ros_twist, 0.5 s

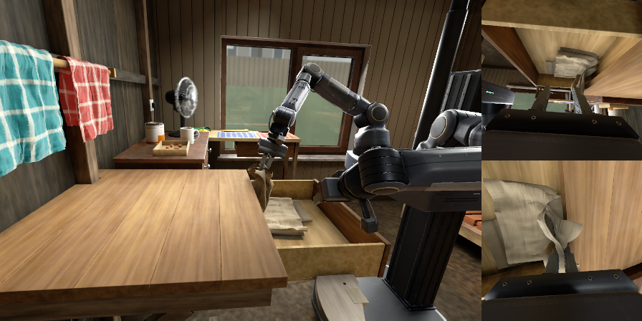R 576 -65 866, 31 0 -95, 95 -1 31, 10. L 463 250 887, 0 -77 -64, 100 0 1, 45. Base. Camera 761 783 1156, -10 -95 -28, -99 10 4

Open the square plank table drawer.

right_twist: {linear: {x: -0.040, y: 0.001, z: -0.036}, angular: {x: -0.01, y: -0.15, z: 0.00}}
right_gripper: {position: 0.006}
left_twist: {linear: {x: 0.000, y: 0.000, z: 0.000}, angular: {x: 0.00, y: 0.00, z: 0.00}}
left_gripper: {position: 0.045}
cmd_vel: {linear: {x: 0.000, y: 0.000}, angular: {z: 0.000}}
